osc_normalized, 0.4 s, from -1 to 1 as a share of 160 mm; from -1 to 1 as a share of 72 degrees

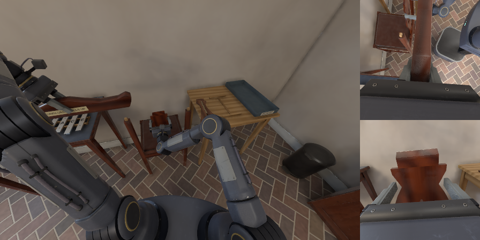R 589 205 106, 94 34 -4, 34 -94 0, 110. L 378 496 374, 16 -43 -89, -93 -36 0, 32. Base. Camera 53 12 694, 68 7 -73, 11 -99 0

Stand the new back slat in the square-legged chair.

[-0.397, -0.395, 0.049, -0.012, 0.084, -0.213, -1.00, 0.316, -0.426, -0.156, 0.000, 0.000, 0.000, 0.99, 0.000, 0.000, 0.000]
